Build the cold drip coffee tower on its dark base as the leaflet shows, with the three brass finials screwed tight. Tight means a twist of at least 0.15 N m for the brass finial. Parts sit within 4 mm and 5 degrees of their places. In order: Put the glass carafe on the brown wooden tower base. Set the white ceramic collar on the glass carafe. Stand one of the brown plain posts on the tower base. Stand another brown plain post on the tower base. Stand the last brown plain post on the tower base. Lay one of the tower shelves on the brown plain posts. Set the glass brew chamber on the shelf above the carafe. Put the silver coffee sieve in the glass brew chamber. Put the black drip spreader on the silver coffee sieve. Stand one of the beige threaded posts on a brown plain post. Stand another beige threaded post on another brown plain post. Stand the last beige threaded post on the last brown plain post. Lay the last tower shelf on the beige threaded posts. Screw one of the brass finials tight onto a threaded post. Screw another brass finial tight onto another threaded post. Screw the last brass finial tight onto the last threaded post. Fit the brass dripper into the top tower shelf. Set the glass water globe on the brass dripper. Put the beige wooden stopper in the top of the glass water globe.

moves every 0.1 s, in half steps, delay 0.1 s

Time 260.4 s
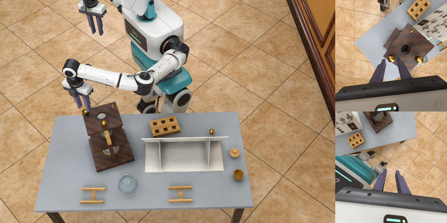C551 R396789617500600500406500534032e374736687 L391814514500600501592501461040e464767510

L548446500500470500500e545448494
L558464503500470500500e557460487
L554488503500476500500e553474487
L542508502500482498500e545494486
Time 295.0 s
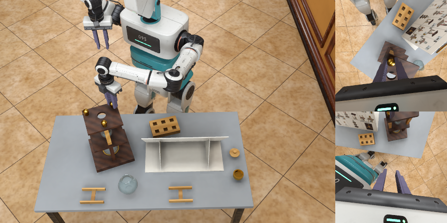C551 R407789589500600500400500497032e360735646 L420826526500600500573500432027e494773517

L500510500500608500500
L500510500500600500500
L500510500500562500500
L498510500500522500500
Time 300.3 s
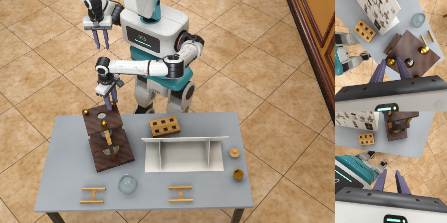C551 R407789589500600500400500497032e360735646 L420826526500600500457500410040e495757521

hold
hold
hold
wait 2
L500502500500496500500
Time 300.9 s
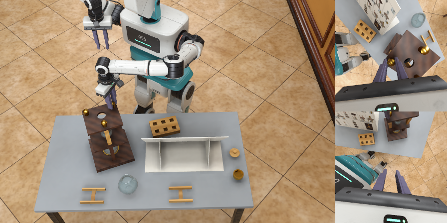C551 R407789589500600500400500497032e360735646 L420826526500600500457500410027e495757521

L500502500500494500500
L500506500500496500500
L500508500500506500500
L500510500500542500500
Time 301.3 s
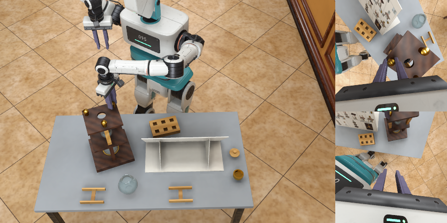C551 R407789589500600500400500497032e360735646 L420826526500600500459500409027e495757521

L500510500500582500500
L500510500500598500500
L500510500500602500500
L500510500500602500500
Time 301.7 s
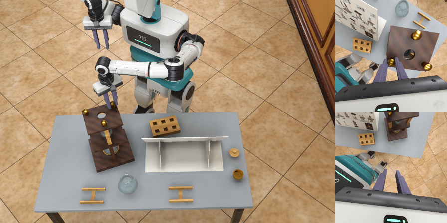C551 R407789589500600500400500497032e360735646 L420826526500600499415500448027e495759520

L500510498500602500500
L500510498500602500500
L500510500500602500500
L500510500500602500500
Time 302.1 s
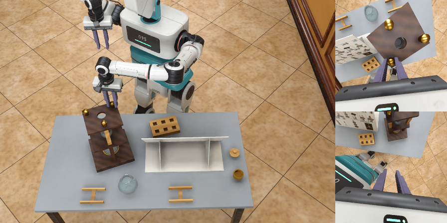C551 R407789589500600500400500497032e360735646 L420826526500600499403500523027e495763519

L500510500500602500500
L500510500500602500500
L500510500500602500500
L500510500500602500500
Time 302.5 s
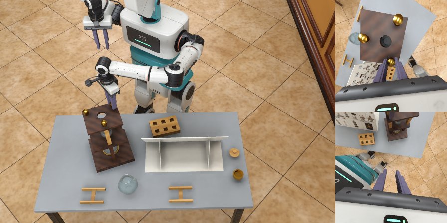C551 R407789589500600500400500497032e360735646 L420826526499600500455500589027e495767518

L500510500500602500500e498508498
L500510498500602500500
L500510498500602500500
L500510500500602500500
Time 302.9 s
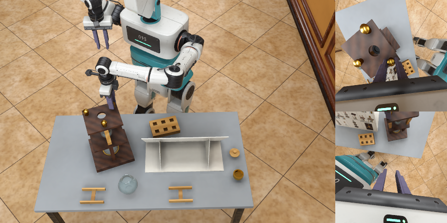C551 R407789589500600500400500497032e360735646 L420826526499600500530500595027e495769517

L500510500500602500500
L500510500500602500500
L500510500500602500500
L500510500500602500500
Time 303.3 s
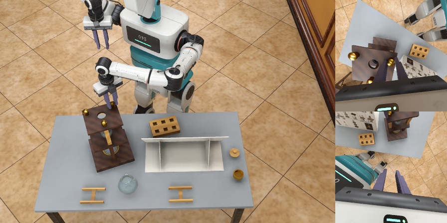C551 R407789589500600500400500497032e360735646 L420826526500600500583500555027e494771517

L500510498500600500500
L500510498500588500500
L500510500500572500500
L500510500500556500500
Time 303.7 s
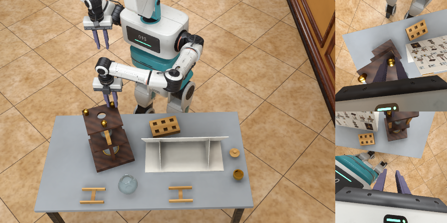C551 R407789589500600500400500497032e360735646 L420826526500600501599500483027e494773517

L500510500500546500500
L498510500500536500500
L498510500500528500500
L500510500500518500500
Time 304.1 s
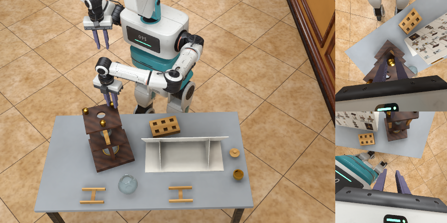C551 R407789589500600500400500497032e360735646 L420826526500600500591500458027e493773517

hold
hold
L500500500500500500500
hold
hold
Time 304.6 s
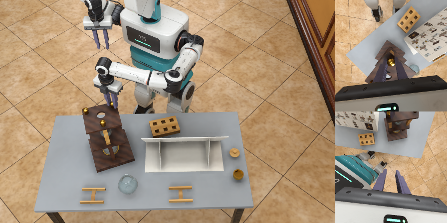C551 R407789589500600500400500497032e360735646 L420826526500600500590500456027e494773516

hold
L500500500500500500515
L498500500500500500513
hold
L500500500
hold
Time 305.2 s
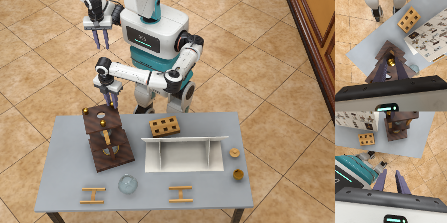C551 R407789589500600500400500497032e360735646 L420826526500600500590500457039e493773516

hold
hold
hold
hold
L500486500500502500500
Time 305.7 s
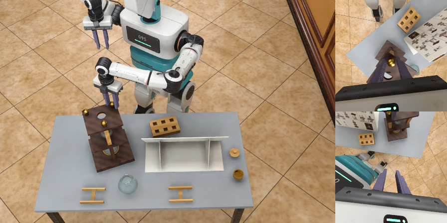C551 R407789589500600500400500497032e360735646 L420826526500600500590500456040e494773516

L500468498
L502446496500498498500e501458510
L509432493500494498536e509444513
L520440480500488500500e521444510
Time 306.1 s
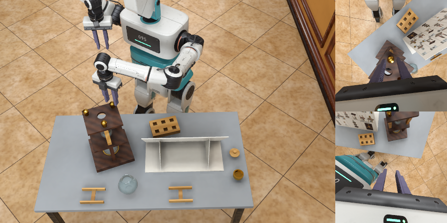C551 R407789589500600500400500497032e360735646 L421817525500600500590500457040e493769518

L531456467500484500500e534458503
L542470452500480500500
L551484442500478500500
L560496433500474500500
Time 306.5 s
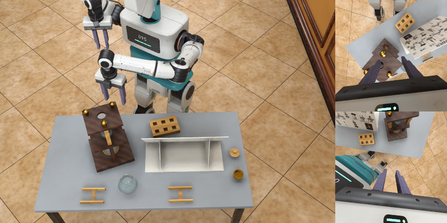C551 R407789589500600500400500497032e360735646 L430808515500600500596500472076e503760517

L567506428500472500500
L571516424500472500500
L571522424500472498500
L569526424500472498500
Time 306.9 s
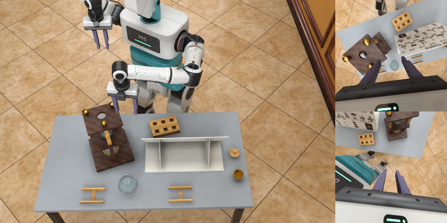C551 R407789589500600500400500497032e360735646 L444810501500600501600500490076e513762515

L569528426500470500500e554512497
L573530428498470500500
L574530430498472500500
L576532436500472500500
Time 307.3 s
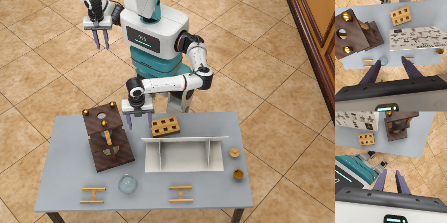C551 R407789589500600500400500497032e360735646 L460817484500600501599500513076e525766514

L579534441500470500500
L585534445498470498500
L589532452498472498500
L590534460500472500500
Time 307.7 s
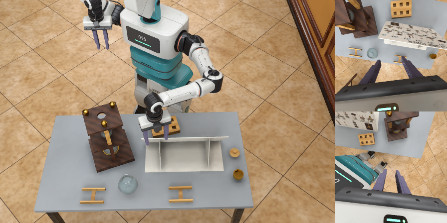C551 R407789589500600500400500497032e360735646 L481825470500600501593500538076e539772515

L593534466500472500500
L595534472500472500500
L596534478498472500500
L598532486498472498500
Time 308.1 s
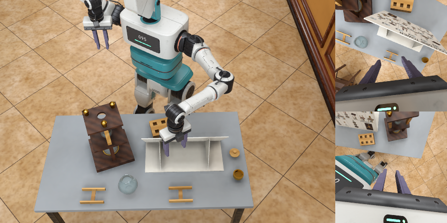C551 R407789589500600500400500497032e360735646 L502833464499600500582500557076e553777519

L599532493500472498500
L600532499500470500500e559512533
L600532505500470500500
L599530511500472500500
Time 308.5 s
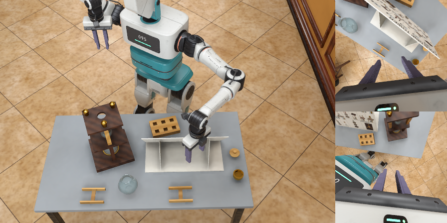C551 R407789589500600500400500497032e360735646 L522839463499600500569500572076e562780524

L599532515500472500500
L599536515500472498500
L595540514500472498500
L591546514500472500500
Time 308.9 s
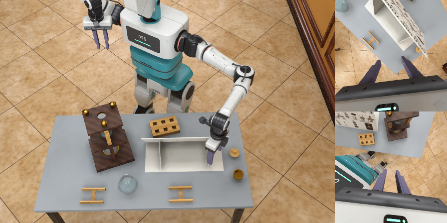C551 R407789589500600500400500497032e360735646 L547848467500600500549500587076e577785535

L589552516500470500500
L581558513500472500500
L571562512500474498500
L561568511500474498500
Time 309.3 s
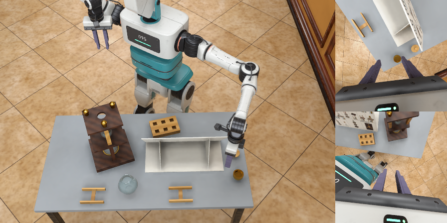C551 R407789589500600500400500497032e360735646 L565861470500600500529500596076e583787542

L555574509500474500500
L548582506500474500500
L538588505498474500500
L524586504498476500500
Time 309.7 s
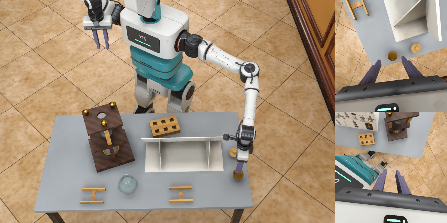C551 R407789589500600500400500497032e360735646 L575880472500600500509500600076e582788542

L516578503500480500500
L508558501500488500500
L502538498498494500500
L500518500
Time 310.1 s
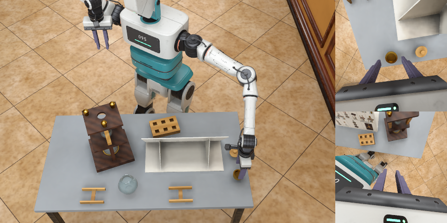C551 R407789589500600500400500497032e360735646 L578893472500600500498500600076e579791538

hold
hold
hold
L500512500
